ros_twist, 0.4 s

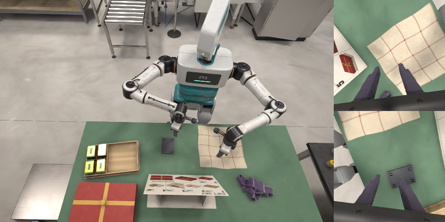R 395 -117 962, -1 0 -100, 93 -36 -1, 51. L 500 158 962, 0 0 -100, -93 36 0, 51. Base. Camera 912 -151 2017, -53 -4 -84, -11 99 2

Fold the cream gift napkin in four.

right_twist: {linear: {x: 0.000, y: 0.000, z: 0.000}, angular: {x: 0.00, y: 0.00, z: 0.00}}
right_gripper: {position: 0.051}
left_twist: {linear: {x: 0.000, y: 0.000, z: 0.000}, angular: {x: 0.00, y: 0.00, z: 0.00}}
left_gripper: {position: 0.051}
cmd_vel: {linear: {x: 0.000, y: 0.000}, angular: {z: 0.520}}
